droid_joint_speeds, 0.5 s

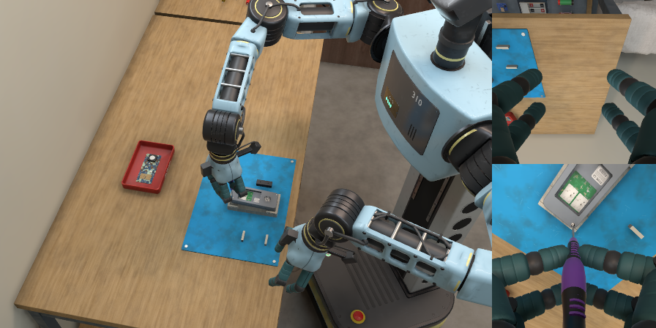R joints 98 17 -104 78 -80 80 138, 521 -44 82, 0 1 -100, -19 98 0, 3, tips 18 -10 107, 19 9 108, -19 5 109, -19 -5 109. L joints 123 67 -116 119 96 -70 -69, 479 233 178, 31 -17 -94, 49 87 0, 58, tips 19 37 131, 19 -36 131, -19 -37 131, -19 36 131. Torso joints 657. Base. Camera 707 680 1135, -19 -59 -79, -95 31 0

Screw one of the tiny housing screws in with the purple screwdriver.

[-0.06, 0.00, 0.11, 0.09, -0.07, 0.07, -2.03, 1.00, 0.000, 0.000, 0.000, 0.000, 0.000, 0.000, 0.000, 0.000, 0.000, 0.000, 0.000, 0.000, 0.00, 0.00, 0.00, 0.00, 0.00, 0.00, 0.00, 0.48, 0.000, 0.000, 0.000, 0.000, 0.000, 0.000, 0.000, 0.000, 0.000, 0.000, 0.000, 0.000, 0.000, 0.000, 0.000, 0.000]
